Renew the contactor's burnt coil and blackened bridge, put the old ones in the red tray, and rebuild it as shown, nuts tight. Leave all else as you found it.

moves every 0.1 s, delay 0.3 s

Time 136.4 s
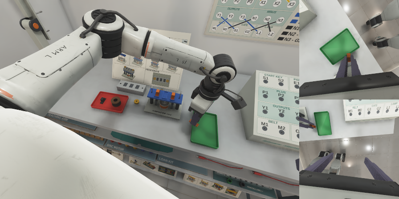C550 R591577261500600500588500452128e624521195 L540619324501600501424501436013e467535331 E529549

L468475536500535502500
L474477543500536502500
L481483544500532501500
L488491539500526500500
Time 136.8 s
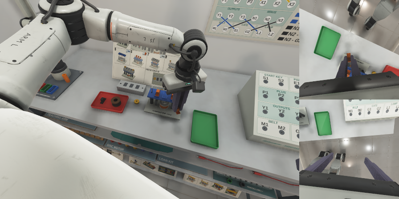C550 R591577261500600500588500452128e625521195 L522608335501600500401501484013e448530334 E529549

L493503530501517501500
L496512519501509501500
L499516509501504500500
L500516503
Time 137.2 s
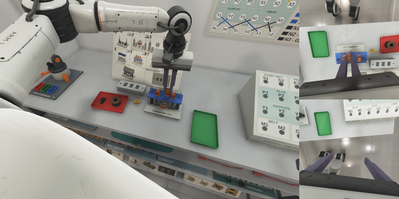C550 R591577261500600500588500452128e625521195 L516604352500600499403500523013e443530334 E529549

L500510501500501500500
hold
hold
L500501499
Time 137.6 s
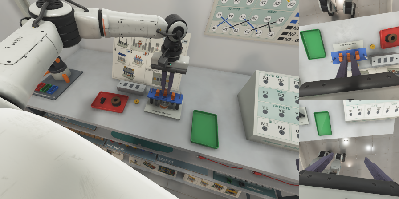C550 R591577261500600500588500452128e624521195 L516610354500600500404500527013e444533335 E529549

L500503499500499500500
hold
L500502500
hold
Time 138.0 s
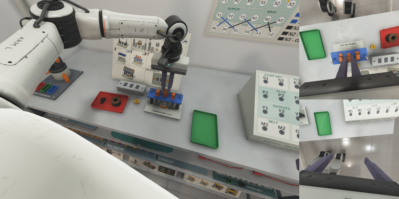C550 R591577261500600500588500452128e624521195 L516611354500600500404500526013e444534335 E529549

hold
L500500500
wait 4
L499501500
L499502500
L500504500
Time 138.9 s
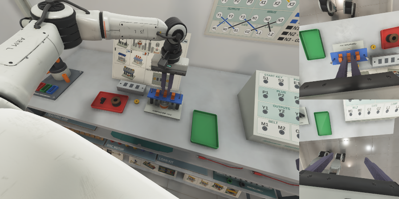C550 R591577261500600500588500452128e624521195 L516611354500600500404500526013e444534335 E529549

L500505500
hold
hold
L500501500500500500510
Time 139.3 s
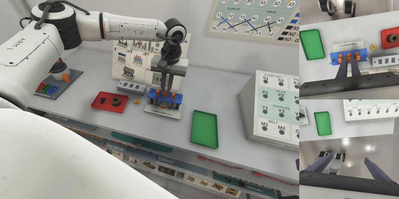C550 R591577261500600500588500452128e624521195 L516613354500600500404500526013e444535335 E529549

L500501500500500500508
hold
hold
hold
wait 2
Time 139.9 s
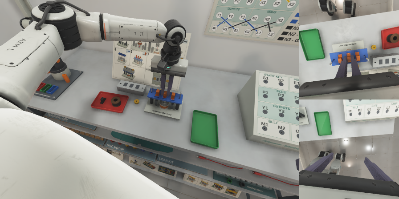C550 R591577261500600500588500452128e624521195 L516613354500600500404500526021e444535335 E529549

hold
L500488500
L500477501500499500511e500487499
L499471505500495500500e499483498
L497473511500490500519
L494481518500485500500
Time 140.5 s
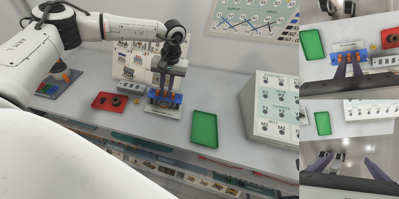C550 R591577261500600500588500452128e624521195 L516608354500600500403500526021e444532335 E529549

L490493525500480500515
L484507535500471500500
L477518541500463500516
L469525542500458500500
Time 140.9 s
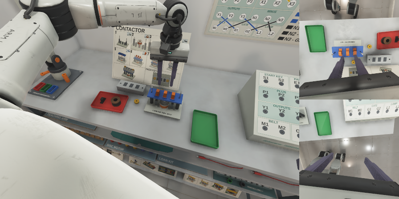C550 R591577261500600500588500452128e624521195 L513599362500600500400500504055e443528334 E529549

L461528538501456500503
L453529530501455500500
L449528522501455500500
L447527513500459500500
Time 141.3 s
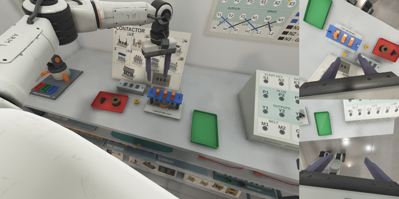C550 R591577261500600500588500452128e624521195 L499609379500600500416500445074e440534335 E529549

L451526505500465500500e467506494
L464521502501478500500
L479515500501491500500
L491508499
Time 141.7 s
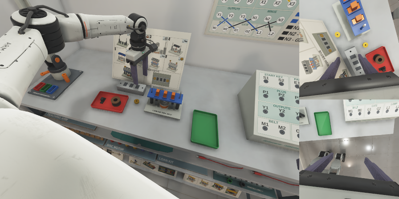C550 R591577261500600500588500452128e624521195 L480620385500600499459500409074e426538333 E529549

hold
L500500500500500500500
hold
L501502500
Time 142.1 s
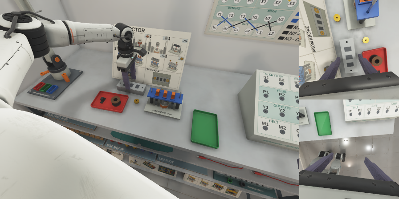C550 R591576261500600500588500452128e624521195 L471625385500600500472501404074e421539332 E529549

L501510500
L501519500
L500521500
L500518500
L500510500
